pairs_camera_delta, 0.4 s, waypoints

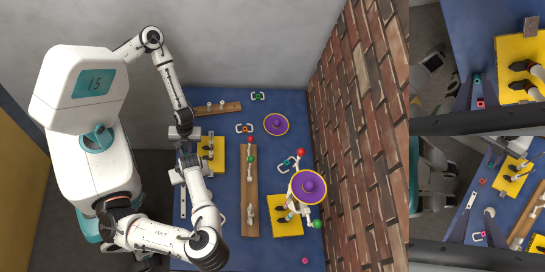R -57 163 1322, -6 30 95, 95 -27 14, 34. L -80 76 1581, -1 59 81, 100 3 0, 20. Base. Camera 1474, 1 -44 -90

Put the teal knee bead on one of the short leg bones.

R: position x=+0 y=+0 z=+0 | L: position x=+43 y=-60 z=-139 grip=-20
